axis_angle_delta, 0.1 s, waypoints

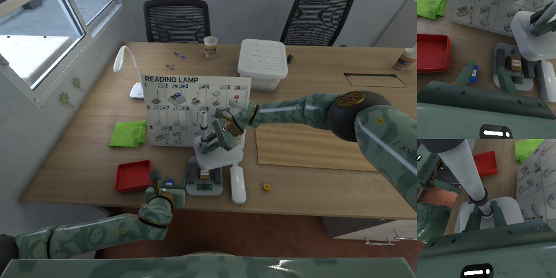R 485 15 125, -20 76 -61, 97 26 1, 25. L 375 119 84, 77 -6 -64, -7 -100 0, 52. Base. Head 0 54. Camera 118 0 680, 59 0 -81, 0 -100 0

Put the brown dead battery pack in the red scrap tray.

right position: 0.1 0.0 0.0; rotation: -0.16 -0.61 -0.77 0.3; gripper: 0.0
left position: 0.7 -7.9 -1.1; rotation: -0.17 0.08 -0.98 0.8
base: 0.0 0.0 0.0
head: 0.1 -0.1
